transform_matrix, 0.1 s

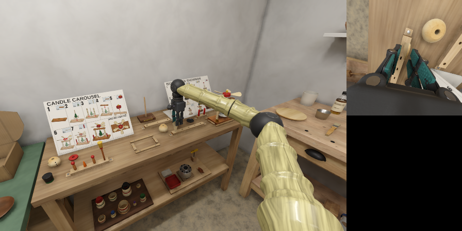R 848 -508 908, 0 0 -100, 100 -1 0, 26. Base. Head -31 28. Camera 129 -48 1415, 76 -45 -48, -51 -86 0
matrix: 0.013 1.000 0.000 0.848 1.000 -0.013 -0.005 -0.508 -0.005 0.000 -1.000 0.908; gripper: 0.026
base: 0.000 0.000 0.000
head: -0.537 0.496

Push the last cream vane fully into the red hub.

matrix: 0.013 1.000 0.000 0.848 1.000 -0.013 -0.005 -0.508 -0.005 0.000 -1.000 0.909; gripper: 0.000
head: -0.535 0.497
